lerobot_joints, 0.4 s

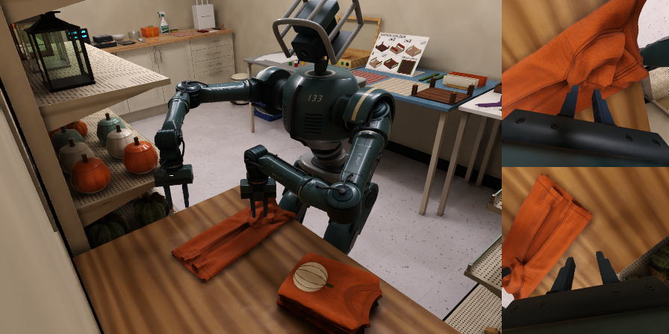R joints 97 25 -103 77 -81 73 -5, 559 -104 933, 8 12 -99, 82 -57 -1, 39. L joints 66 23 -82 114 70 -97 -42, 346 32 860, 0 0 -100, -76 65 0, 26. Torso joints 376. Base. Camera 935 746 1551, -54 -69 -49, -76 64 -6
{"right_j1.pos": 96.6, "right_j2.pos": 25.5, "right_j3.pos": -102.8, "right_j4.pos": 76.8, "right_j5.pos": -80.8, "right_j6.pos": 73.4, "right_j7.pos": -5.4, "right_grip.pos": 36, "left_j1.pos": 66.4, "left_j2.pos": 22.8, "left_j3.pos": -82.0, "left_j4.pos": 114.2, "left_j5.pos": 69.6, "left_j6.pos": -97.1, "left_j7.pos": -41.7, "left_grip.pos": 24, "t1.pos": 376.0, "forward.pos": 0.0, "left.pos": 0.0, "turn_left.pos": 0.0}

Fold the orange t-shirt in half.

{"right_j1.pos": 96.6, "right_j2.pos": 25.5, "right_j3.pos": -102.8, "right_j4.pos": 76.8, "right_j5.pos": -80.8, "right_j6.pos": 73.4, "right_j7.pos": -5.4, "right_grip.pos": 36, "left_j1.pos": 67.7, "left_j2.pos": 22.6, "left_j3.pos": -80.6, "left_j4.pos": 115.0, "left_j5.pos": 71.6, "left_j6.pos": -98.7, "left_j7.pos": -41.1, "left_grip.pos": 24, "t1.pos": 376.0, "forward.pos": 0.0, "left.pos": 0.0, "turn_left.pos": 0.0}
